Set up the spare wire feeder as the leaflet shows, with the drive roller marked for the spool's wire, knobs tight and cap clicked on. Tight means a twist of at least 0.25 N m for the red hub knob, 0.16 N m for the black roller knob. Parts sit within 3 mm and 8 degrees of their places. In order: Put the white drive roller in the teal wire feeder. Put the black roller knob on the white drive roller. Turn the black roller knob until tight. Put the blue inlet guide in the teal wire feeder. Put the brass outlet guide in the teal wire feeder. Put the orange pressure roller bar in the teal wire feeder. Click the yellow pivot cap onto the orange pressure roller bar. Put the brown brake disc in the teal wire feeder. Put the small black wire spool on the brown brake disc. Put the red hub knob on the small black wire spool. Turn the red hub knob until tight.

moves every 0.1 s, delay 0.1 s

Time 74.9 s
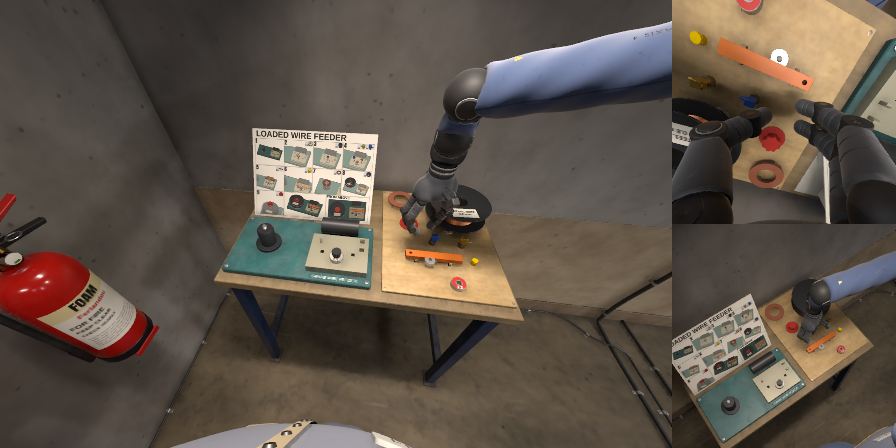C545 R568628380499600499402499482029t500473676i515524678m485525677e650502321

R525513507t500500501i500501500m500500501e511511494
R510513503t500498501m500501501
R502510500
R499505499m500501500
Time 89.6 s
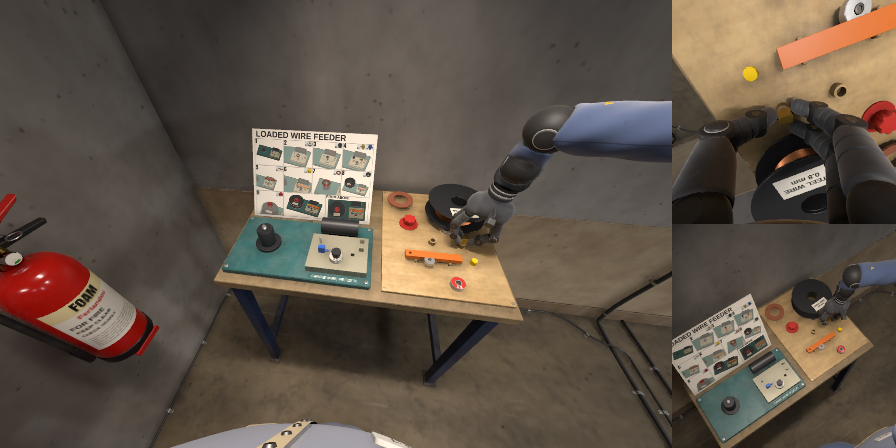C545 R602642379491599506415489551016t500480677i515518678m485518678e677521297

Ri500496500m500496500
Ri500495500m500495500
Ri500501500m500495500
Ri500501500m500495500
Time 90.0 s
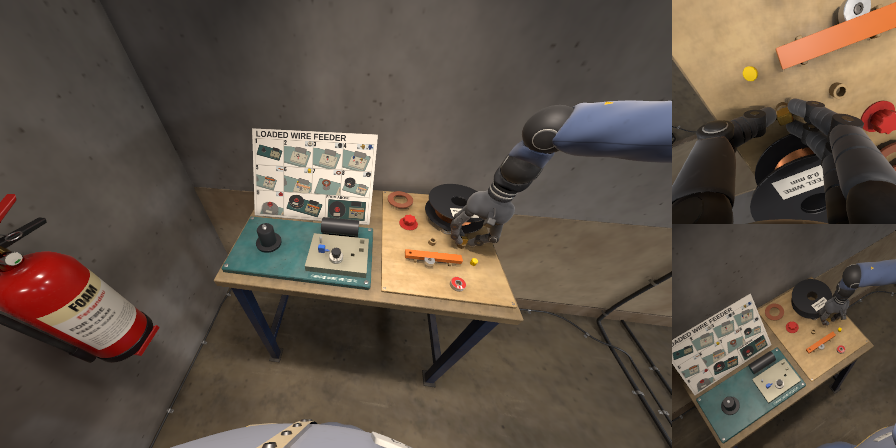C545 R602642379491599506415489551013t500478677i515514678m485514678e677521297

Rm500495500
Rt500503499i500497499m500498499
Rt500510496i500492497m500493496
Rt500516494i500487495m500489494
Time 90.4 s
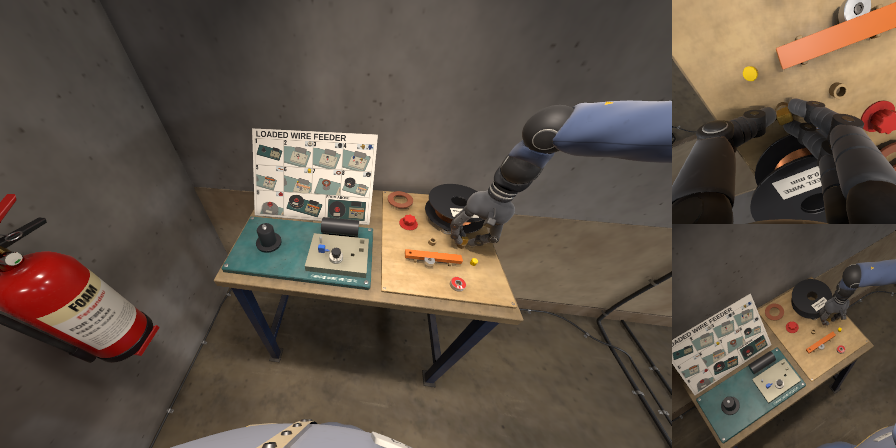C545 R602642379491599506415489551012t500478677i515515678m485511679e677521297

hold
Rt500510496i500491496m500494497
Rm500494498
hold
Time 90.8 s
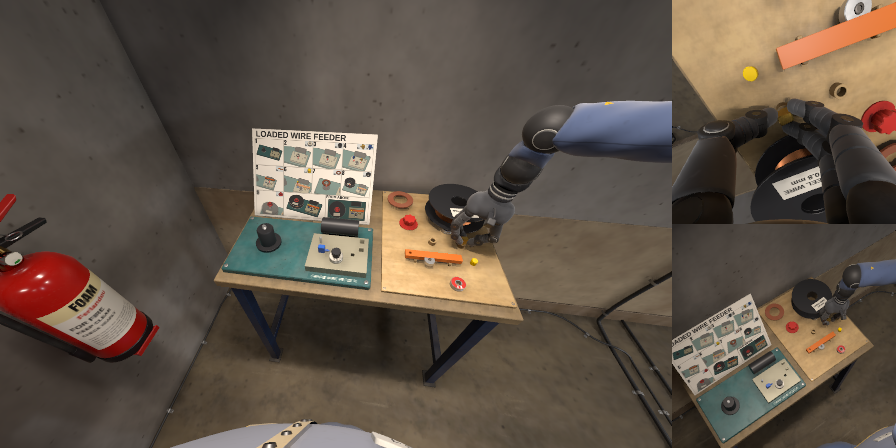C545 R602642379491599506415489551008t500481676i515513678m485509677e677521297

hold
R498498498
R498498497
hold
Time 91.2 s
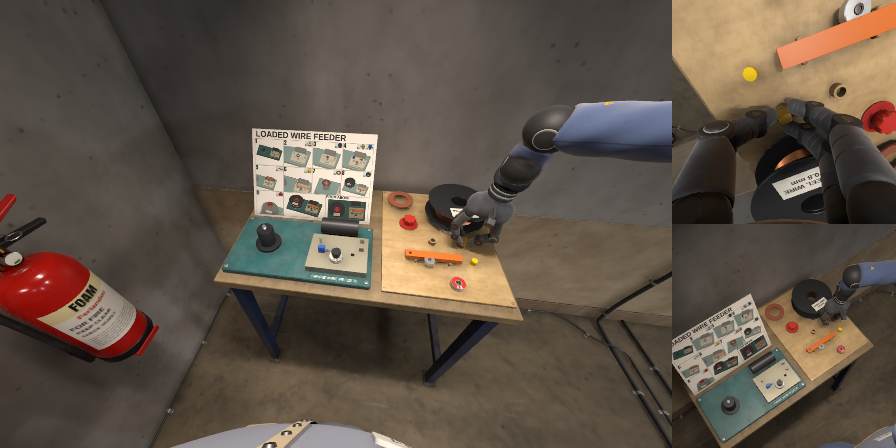C545 R602642379491599506415489551008t500481676i515513678m485508677e677521297

R498499498t500512495i500489496m500493497
Rt500514494i500488495m500492496
R498498499t500515493i500486494m500491496
Rt500515494
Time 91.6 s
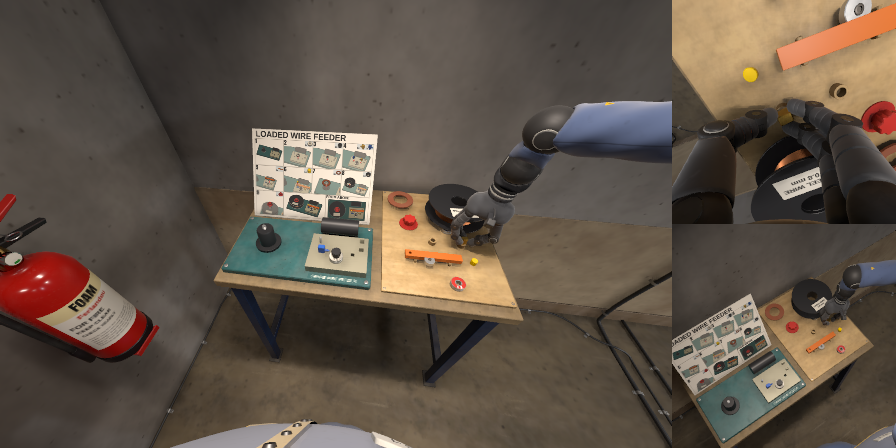C545 R602642379491599506415489551008t500481676i515513678m485508677e677521297

hold
hold
R499490499
R498481499e499491497
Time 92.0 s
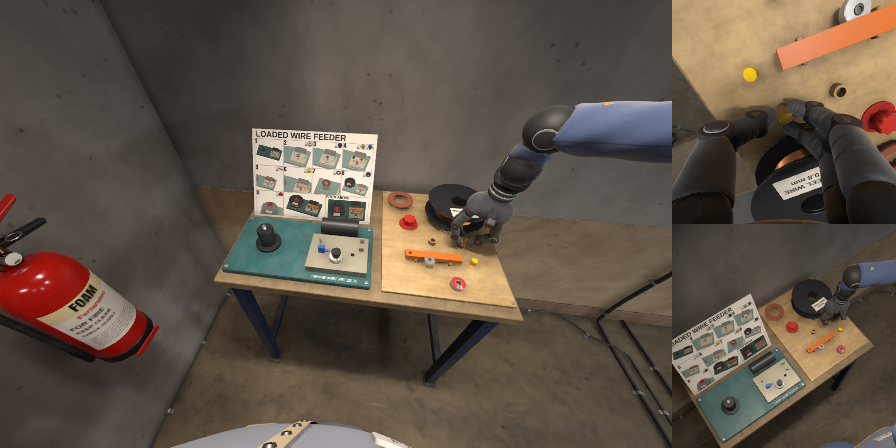C545 R601642379491599506415489551007t500481676i515513678m485508677e677521297

R494474498500496499500t500513495i500488495m500493497
R488474497500489498500t500510496i500490496m500495498
R474479496500476497500t500512496i500489496m500494498
R459485494501463496500t500514495i500487495m500493497e479482524
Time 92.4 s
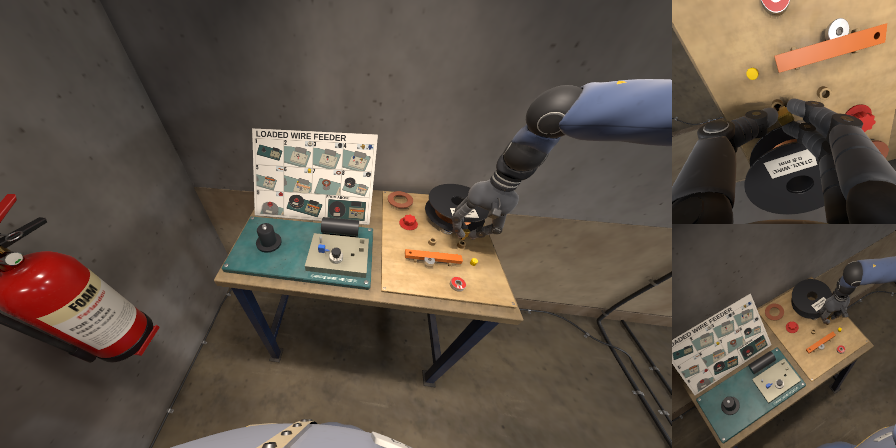C545 R598632378492600505409490541008t500481676i515513678m485509677e675516297

R449489493501454496500t500515493i500486494m500491496e472480531
R445491491500450496500t500515494e466479535
R445493491500450496500e463481536
R445493491500450497500e461482535
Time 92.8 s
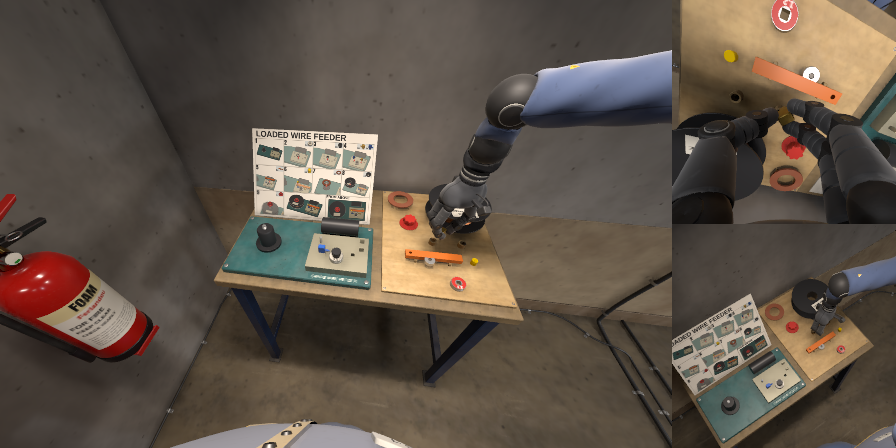C545 R580628375495600502402496483007t500481676i515513678m485509677e663507309

R446492491499450498500e459482533
R445492491498450498500e456483533
R445493491498450498500e453484532
R444493491497450499500e451484530
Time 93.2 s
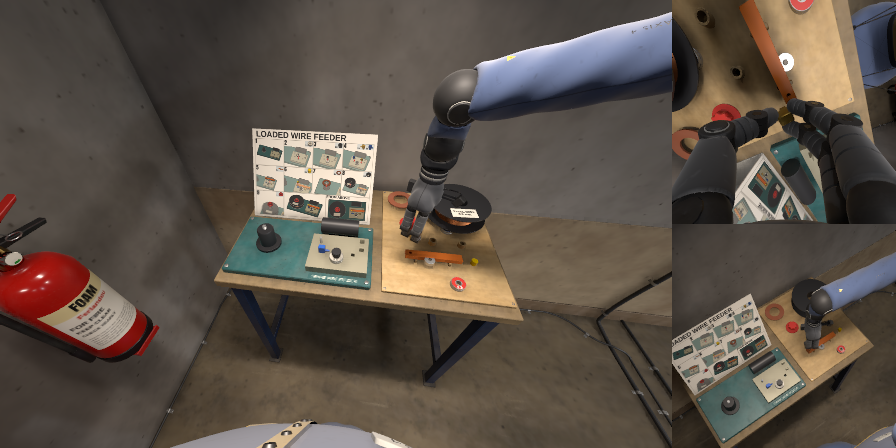C545 R554626371500600499447499415007t500481676i515513678m485509677e645498324

R445493491497450499500e450485527
R446493491497450500500e448486524
R446495491496451500500e447487522
R448497492495452500500e446489521
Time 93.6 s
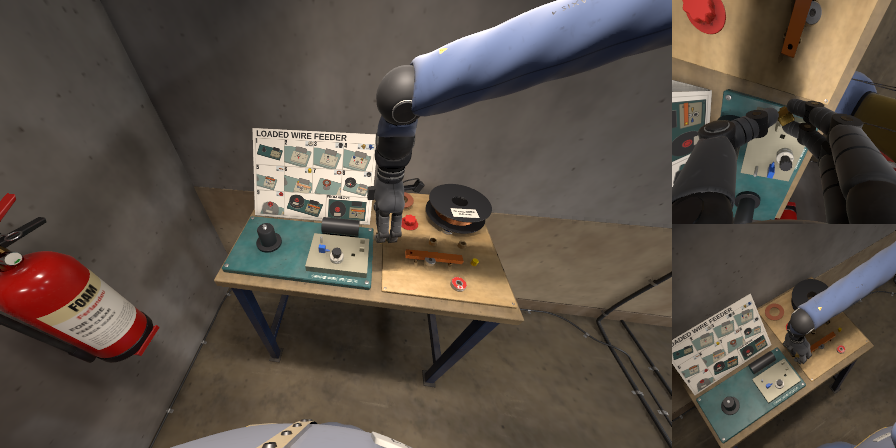C545 R531623367504600495519495402007t500481676i515513678m485509677e622490336

R457505493496459501500e455496518
R468513495496467501500
R483517496498480501500
R493515498499492501500
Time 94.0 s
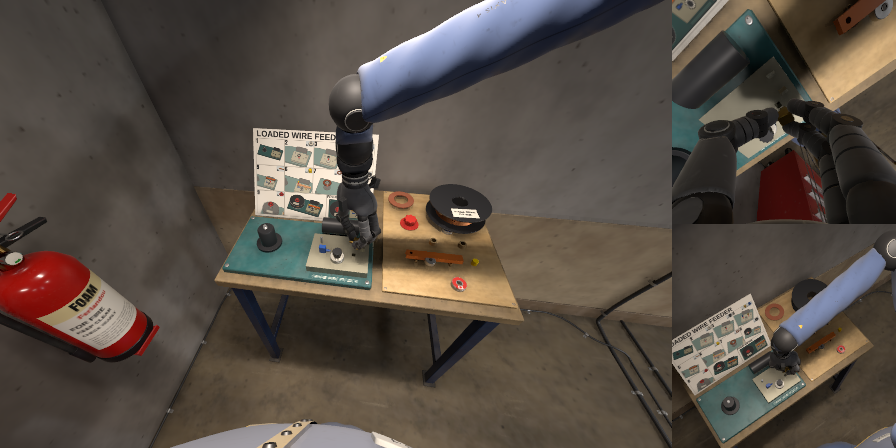C545 R516626365508599493566489425007t500481676i515513678m485509677e601487344

R498509499i500485494m500492497
R499505499
hold
hold
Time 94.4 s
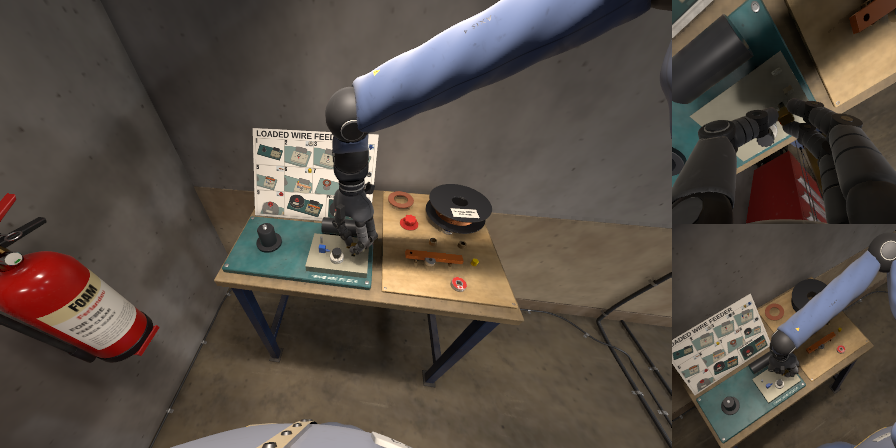C545 R514631365507599492571489430007t500481676i515513678m485509677e599490346

hold
hold
R499499500
hold
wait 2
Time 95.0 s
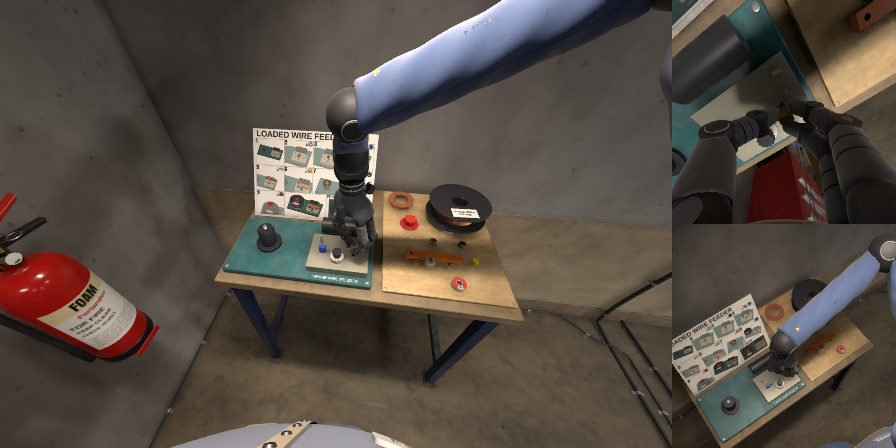C545 R514631365507599492571489430007t500481676i515513678m485509677e599491347

hold
hold
R499499498
hold
R499499499
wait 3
R499500500501498499500
R498502500502495498500
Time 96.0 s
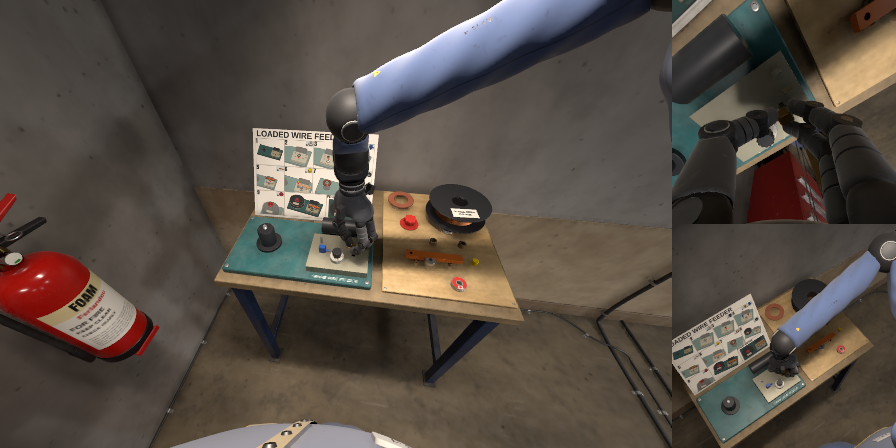C545 R514631365507599492571489430007t500481676i515513678m485509677e599491347

R497503500503494497500
R497503500502495497500
R498502499501497498500
R499502499
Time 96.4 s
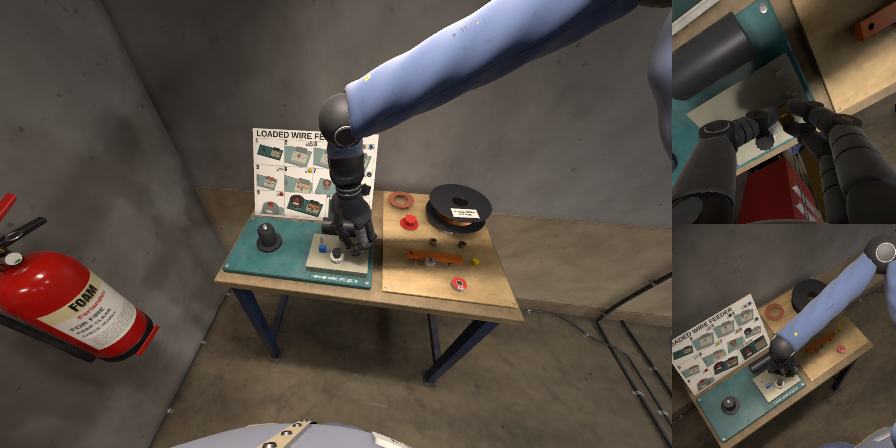C545 R514633365511599496575489435007t500481676i515513678m485509677e594490348

R499502500
R499502500
R499502500
R499502499
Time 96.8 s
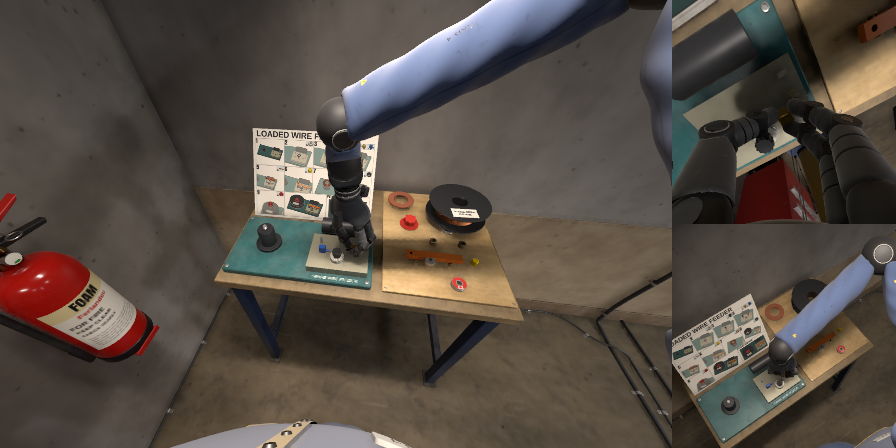C545 R514634365512599496576488436007t500481676i515513678m485509677e593490348

R499503499
R499499499
hold
Ri500485493m500493498
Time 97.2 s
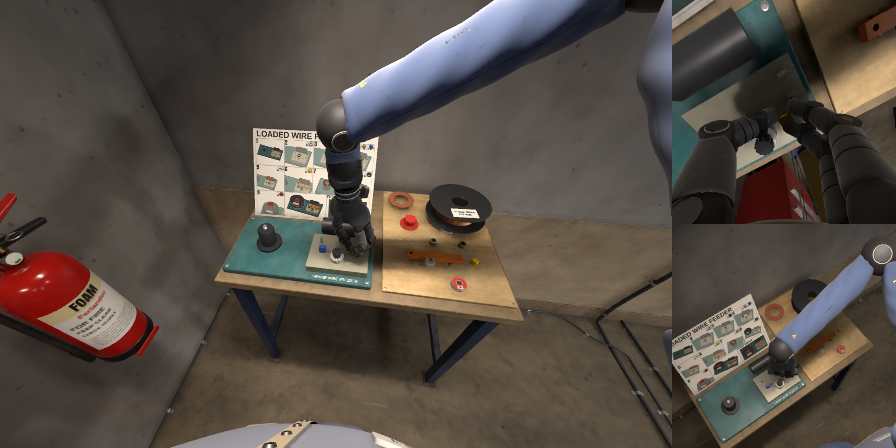C545 R514635365512599496576488436007t500481676i515513677m485509677e593491349

hold
hold
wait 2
R499500500
R499501500
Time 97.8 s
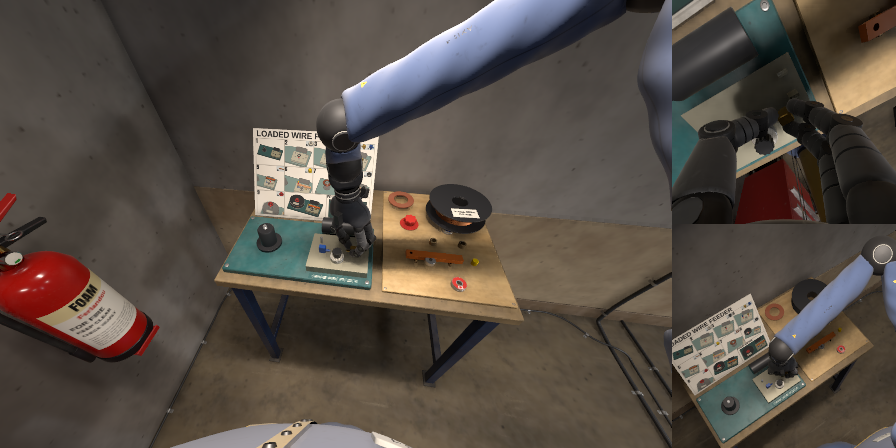C545 R514635365512599496576488436007t500481676i515513677m485509678e593491349

R499503499
R499505499
R499499500
hold
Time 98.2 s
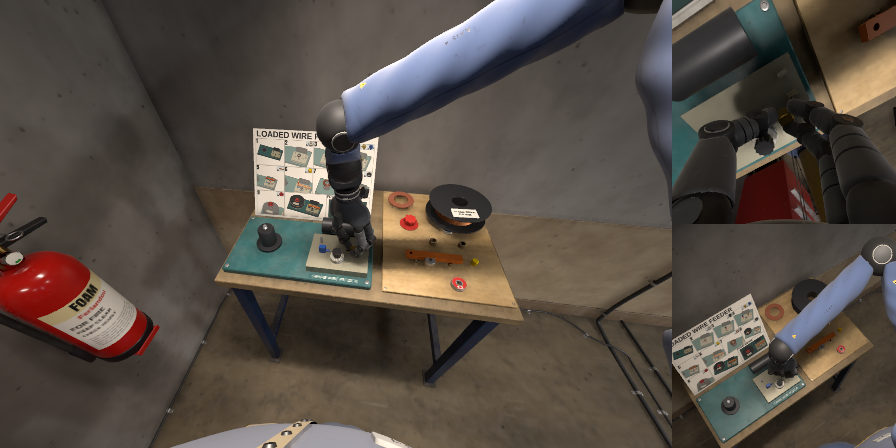C545 R514635366512599496576488436007t500481676i515513677m485509678e593491349

hold
hold
R499499499
hold
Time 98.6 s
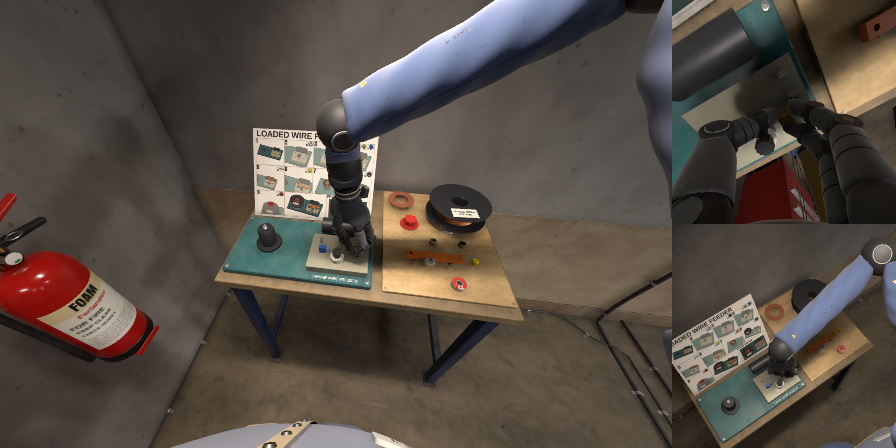C545 R514635366512599496576488436007t500481676i515513677m485509678e593491349

hold
R499501499
R499503499
R499504499
R499499499
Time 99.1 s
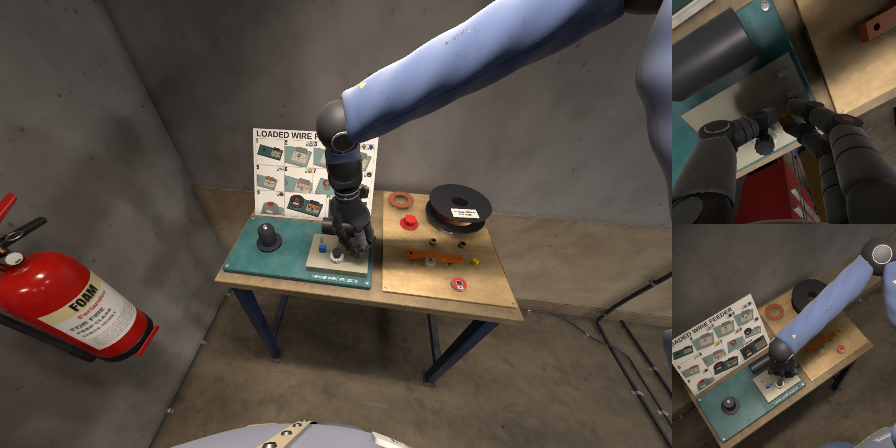C545 R514635366512599496576488436007t500481676i515513677m485509678e593492349

hold
hold
hold
hold
hold
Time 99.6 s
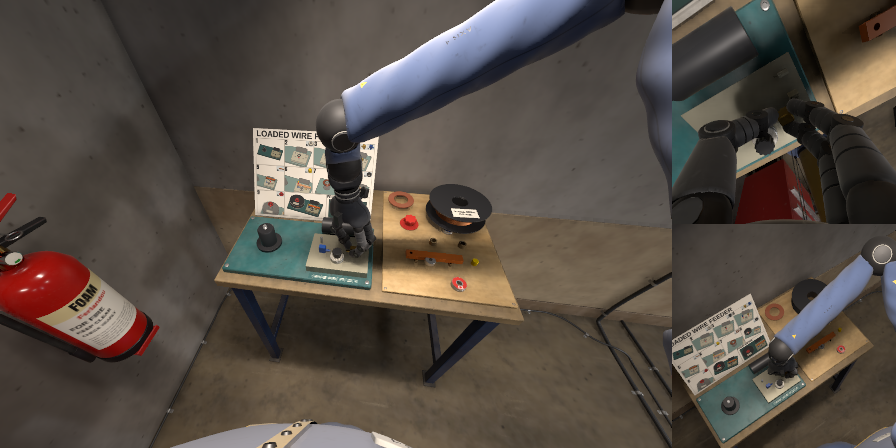C545 R514635365512599496576489436007t500481676i515513677m485509678e593491349

Rt500513495i500487495m500495498
Rt500509496i500490496m500498499
Rt500506498i500492497m500499500
Rt500504499i500494498m500500499
Rt500503499i500496499m500501500
Rt500502499i500497499
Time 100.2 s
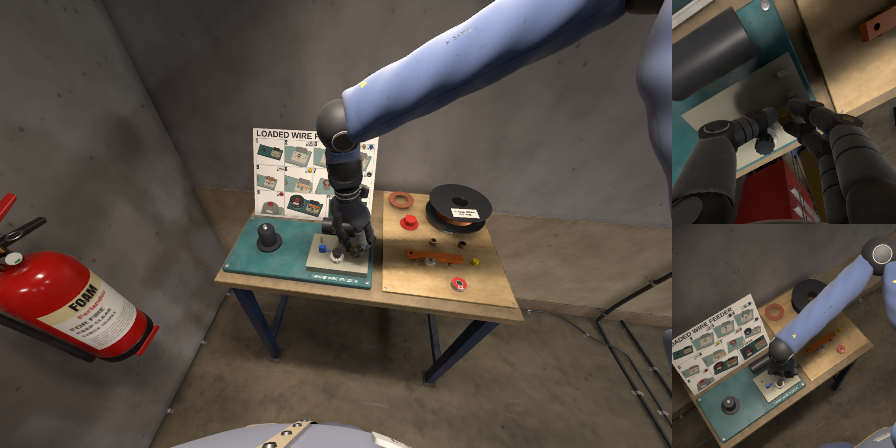C545 R514635365512599496576489436008t500481676i515513677m485509678e593491349

Rt500501499i500498500
Ri500499500
Rt500501500
Rt500501500
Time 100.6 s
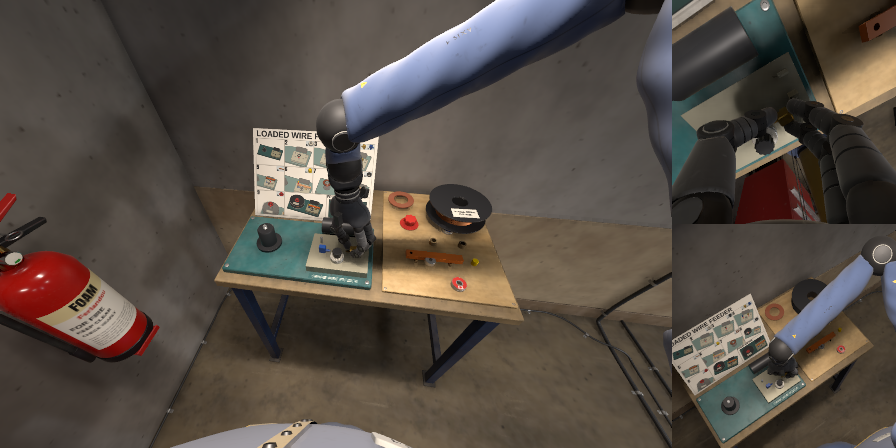C545 R514635365512599496576489436010t500479676i515513677m485511678e593491349

Rt500499500i500501500m500501500
Rt500498500i500503500m500502500
Rt500497500i500504500m500504500
hold
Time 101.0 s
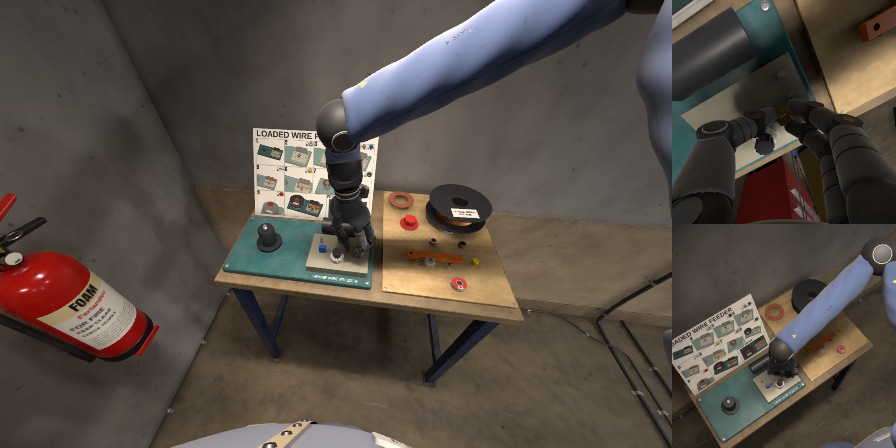C545 R514635365512599496576488436013t500478676i515513677m485512678e593491349

Rt500499500
Rt500502500i500503500m500506500
Ri500503501
Ri500503501
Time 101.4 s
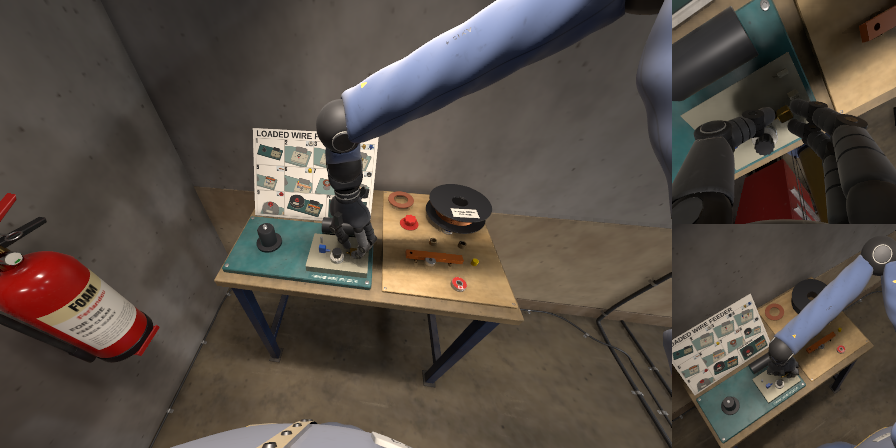C545 R514635365512599496576489436018t500476676i515517677m485516678e593491349

hold
hold
R500489500i500501500
R502481500500499500500t500496500i500505500m500505500
R514480499500496501500t500491500i500510500m500509500
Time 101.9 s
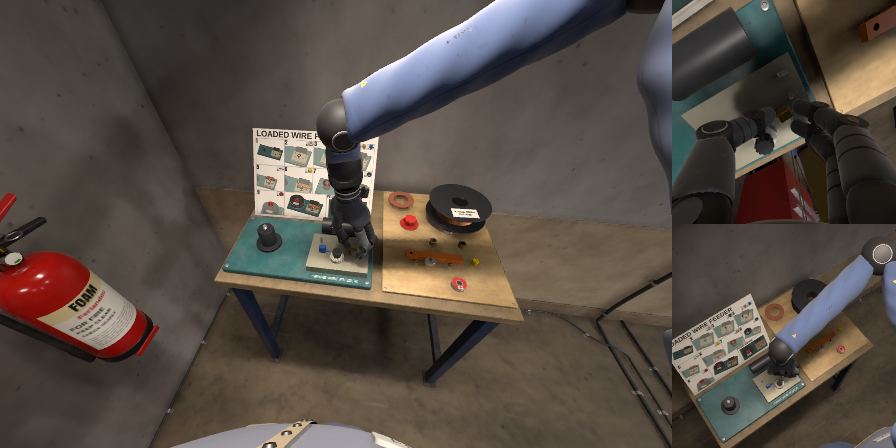C545 R514634365512599496576488436020t500478676i515520678m485520678e594491348

R528485498500493502500t500496500i500504500m500504500
R538493499500490502500t500491500i500509500m500509500e540494482
R540499500500489502500t500496500i500504500m500504500e540499483
R539502500500489502500t500489500i500512500m500512500e540502483
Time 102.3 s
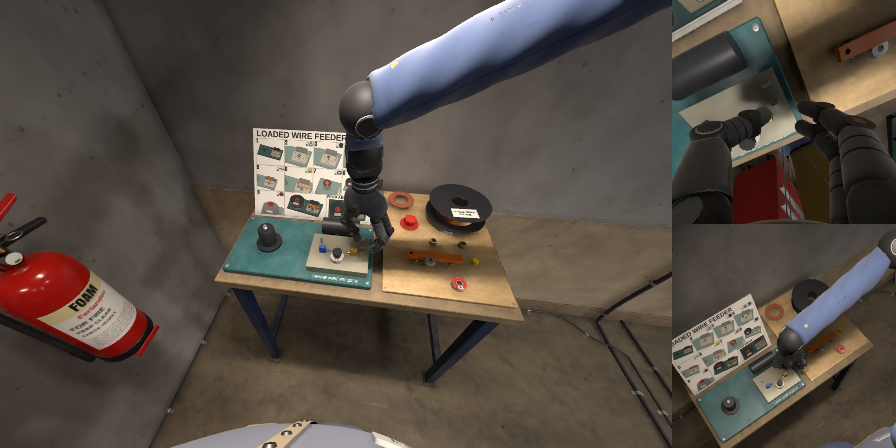C545 R525628366509600497582491443034t500471677i515527678m485527678e606486342

R539502499500490502500t500497500i500504500m500504500e541503481
R540502499500490502500t500490500i500510500m500510500e541504479
R540502499500490502500t500496500i500504500m500504500e540504478
R540502499500489502500t500489500i500511500m500511500e540505477
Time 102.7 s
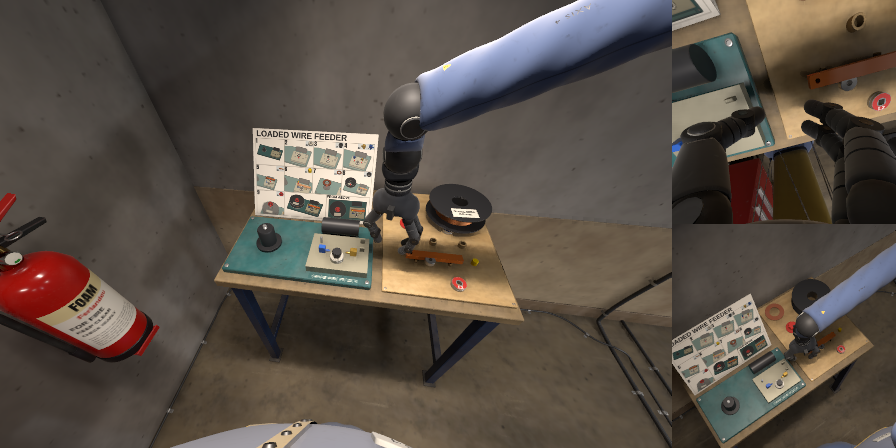C545 R542629366506600499590494457052t500462677i515536678m485537678e623487333

R540503499500489502500t500497500i500504500m500504500e544514477
R540503500500489502500t500490500i500510500m500510500e548523477
R540503500500490502500t500497500i500504500m500504500e549530476
R539506499501490502500t500489500i500511500m500511500e544527475
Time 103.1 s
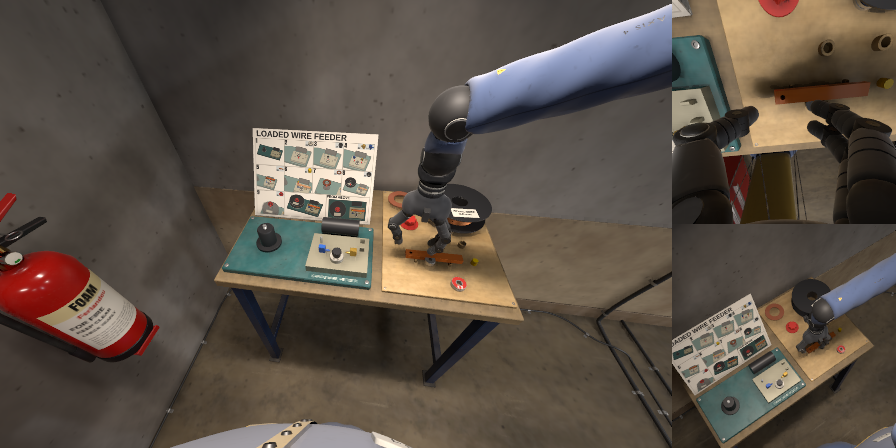C545 R557631366503600499596497471067t500454677i515544678m485544678e642492323

R534510499501491501500t500496500i500504500m500504500
R522513499501494500500t500490500i500510500m500510500
R509514500t500484500i500516500m500516500
R502510500t500478500i500522500m500522500
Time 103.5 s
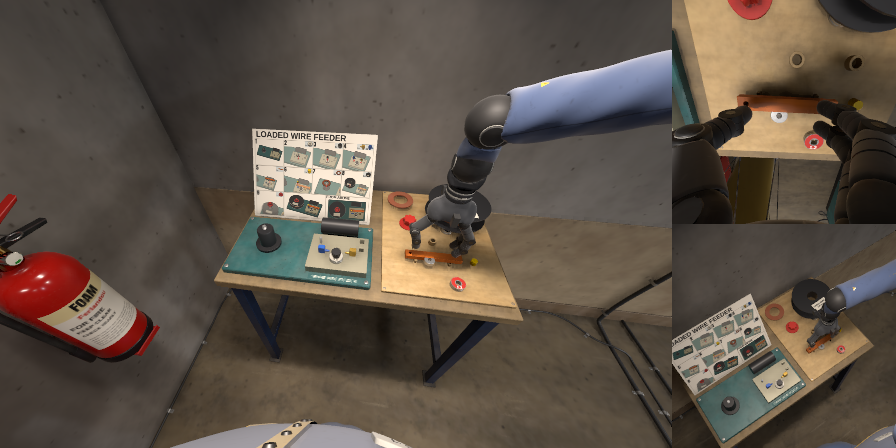C545 R573636366499600500599501485087t500445677i515554678m485554678e655501315

R500505499t500474500i500523500m500525500
R499501499500500500500t500477499i500523499m500519500
Rt500486499
R499499499m500507500
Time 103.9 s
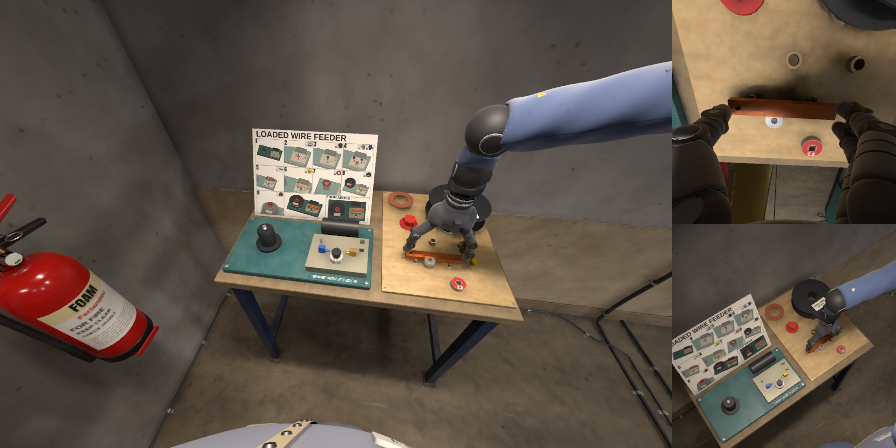C545 R575639366500600500599500485140t500418677i515579679m485580679e656503315

Rm500504499
hold
hold
Rt500498499i500502499m500503499
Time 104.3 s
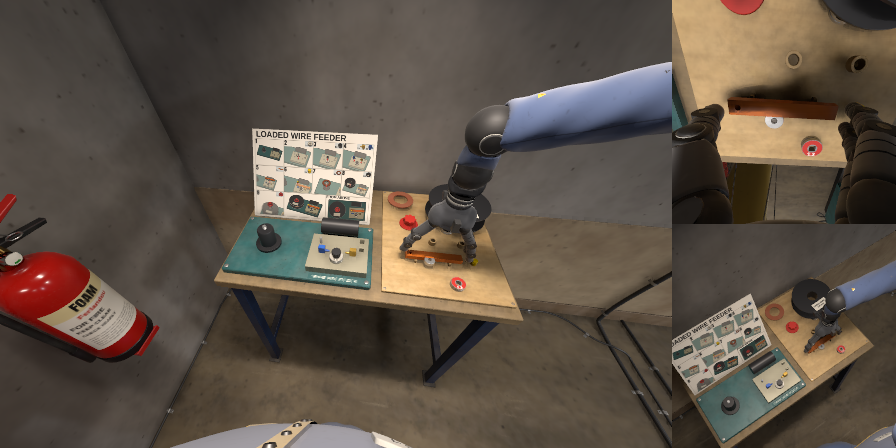C545 R575639366500600500599500485153t500408676i515590678m485590678e656503315

Rt500491496i500509496m500510496
Rt500482488i500519489m500519489
Rt500477483i500523485m500521486
Rt500482485i500519487m500519487
Rm500512491
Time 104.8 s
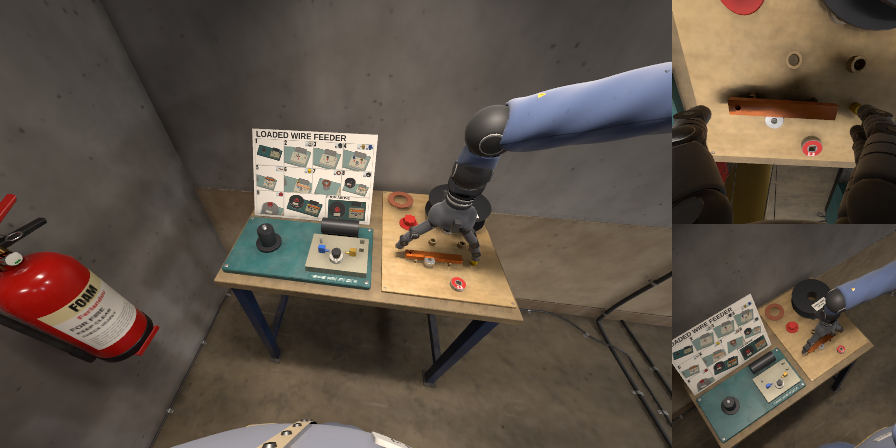C545 R575639366500600500599500485153t500395669i515603671m485603671e656503315

Ri500505496
hold
hold
R498502499t500506505i500491505m500491505
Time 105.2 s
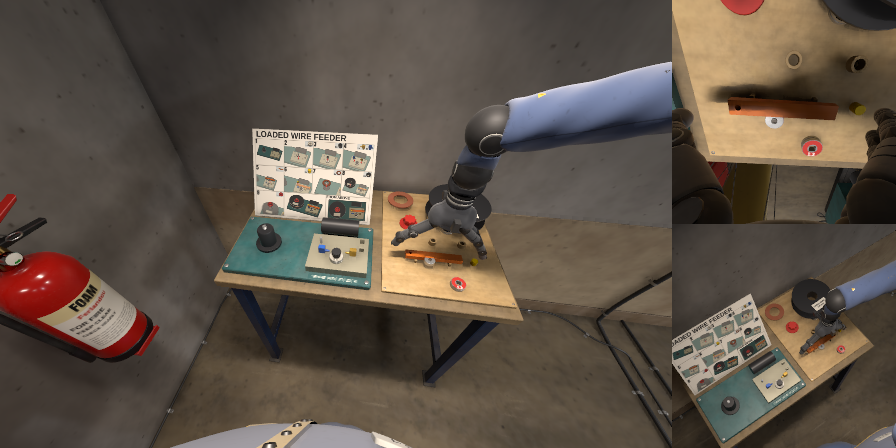C545 R575639366500600500599500485153t500381656i515618660m485618660e656503315

R497505500500499500500t500510509i500490507m500487509e503513503
R497509500t500512510i500487508m500487508e504516504
R499511500t500502501i500500499m500500499
R499509499t500506504i500495503m500496502
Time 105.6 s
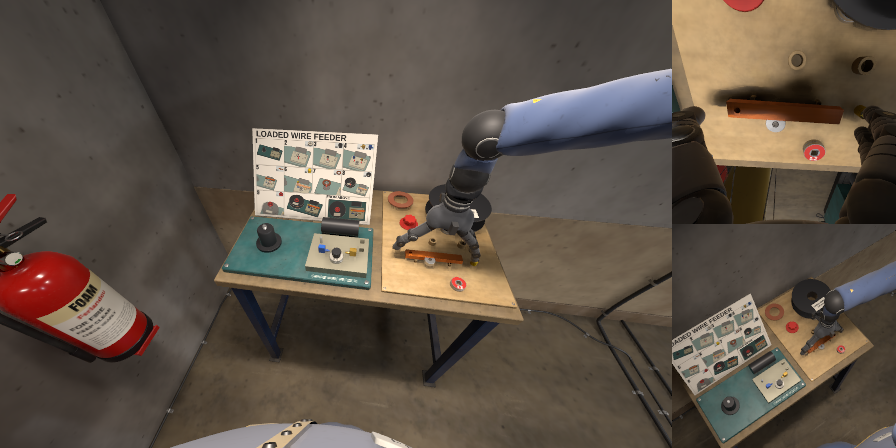C545 R574642366500600500599500486153t500391666i515607667m485606668e657506317

R499506499t500503502m500497502
Rt500502502i500496503m500497503
R499500499t500502502i500497502m500497502
Rt500503502m500498501
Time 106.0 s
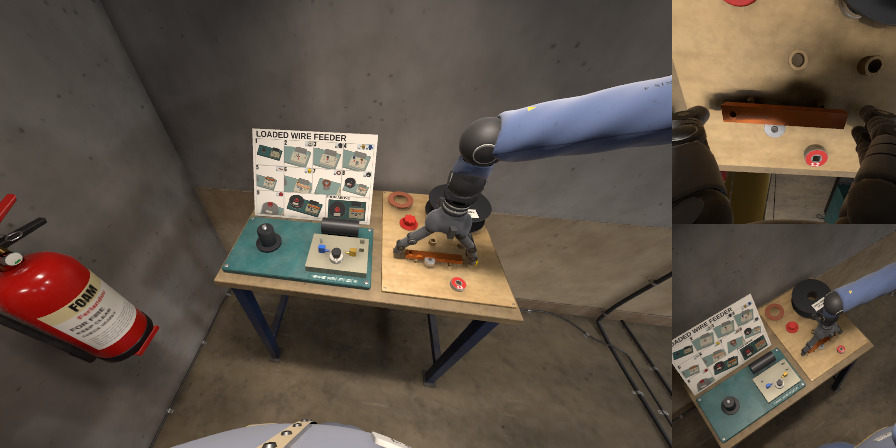C545 R574645366500600500599500486153t500394667i515604669m485604669e657509318

Rt500502502m500497502
Rt500504503i500497503m500497503
Rt500504503
Rt500506504i500496503m500496503
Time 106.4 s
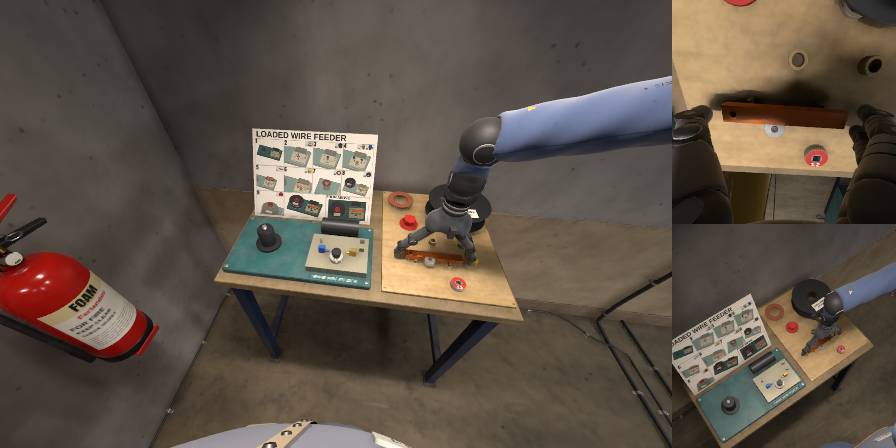C545 R574645366500600500599500486153t500396670i515602670m485602671e657509318

Rt500505503i500494503m500494503
Rt500505503i500494504m500494504
Rt500504502m500495503
Rt500504502i500496503m500495503
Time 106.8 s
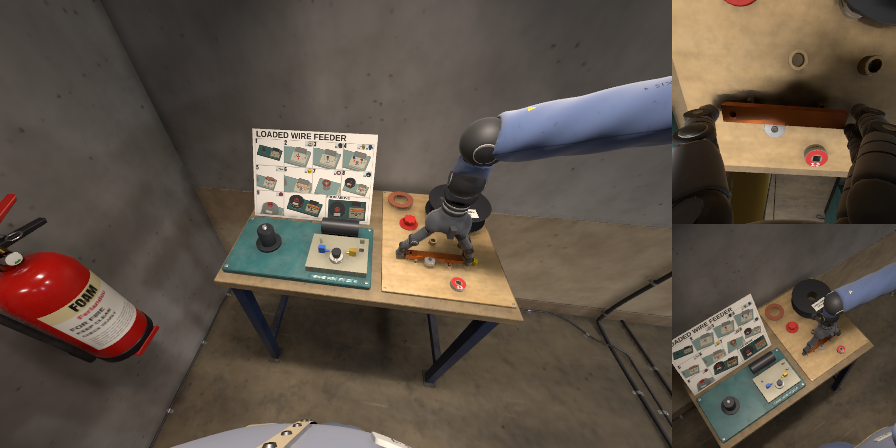C545 R574645366500600500599500486153t500403674i515596675m485596675e657509318

Ri500493502m500494502
Ri500492502m500499501
Rt500503501i500497501
Rt500505502i500498502m500496502
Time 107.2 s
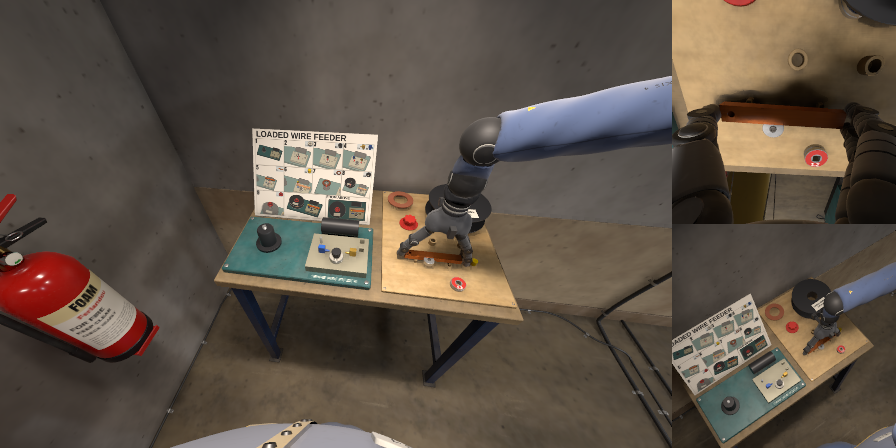C545 R574645366500600500599500486153t500406675i515590677m485592677e657509318

Rt500512505i500492504m500489504
Rt500518506i500485505m500485505
hold
Rt500520507i500483505m500483505
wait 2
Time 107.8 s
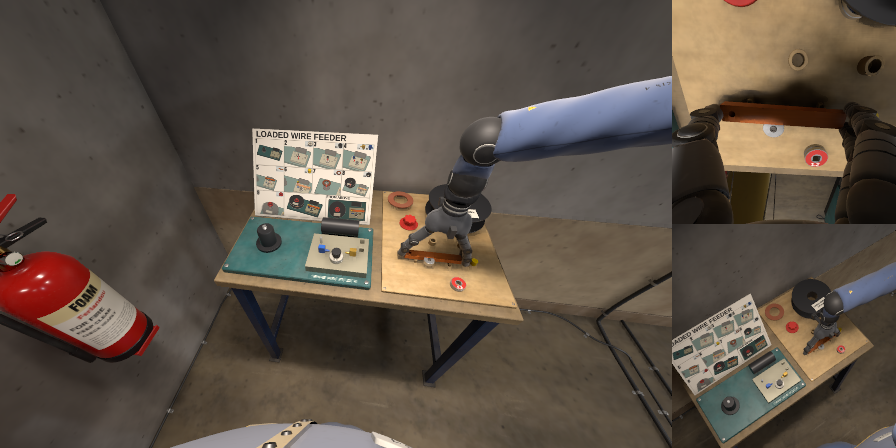C545 R574645366500600500599500486153t500408676i515589678m485590678e657509318

R497489500i500485504
R493478501
R476471505
R458470509500500499500e469481521
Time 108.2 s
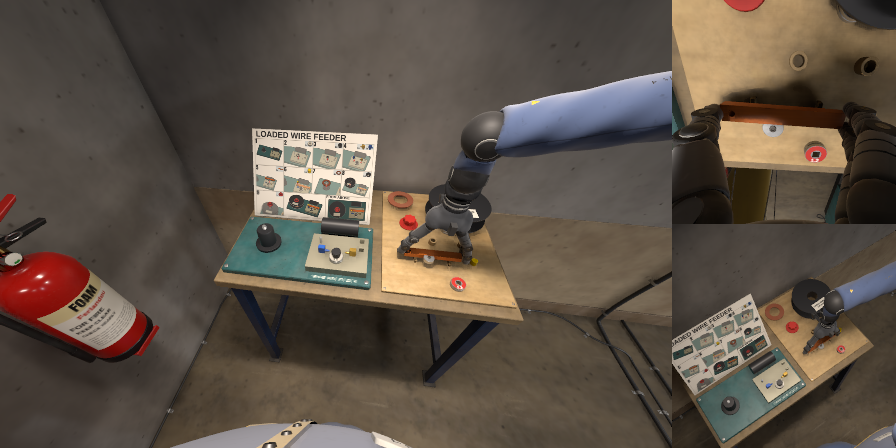C545 R573642366499600500599501486153t500408676i515588678m485589678e656506317

R443475511e457482531
R437481510e454487533
R435485508e453491533
R435487506e452494531
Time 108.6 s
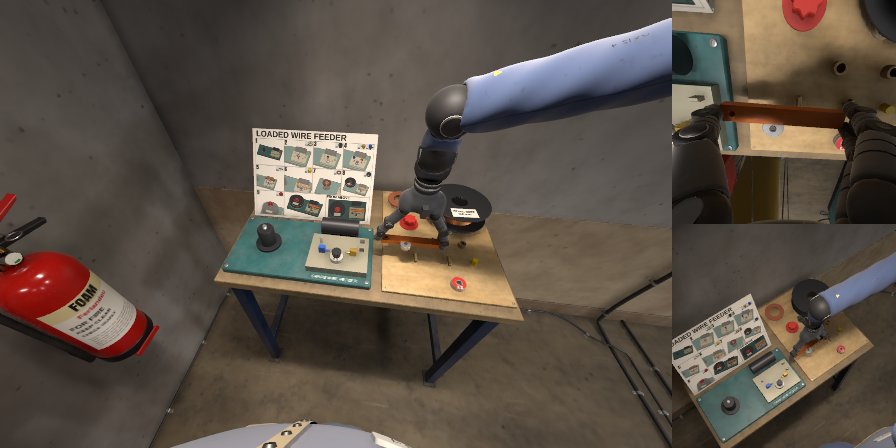C545 R555632370500600500599500486153t500408676i515588678m485589678e639498329

R435489505e451495529
R435490504e450497527
R439492504e452499524
R446497503500501501500e457503520
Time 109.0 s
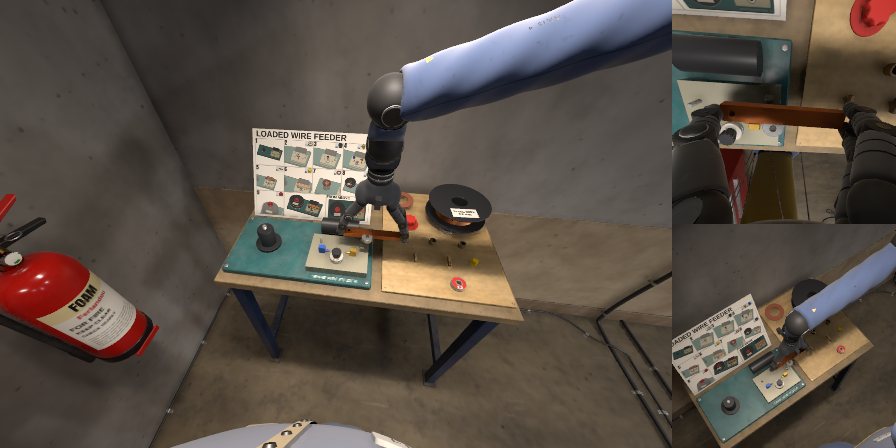C545 R528627373501600500599499486153t500408676i515588678m485589678e617495342

R463504503
R480510501
R493509499
R498505499
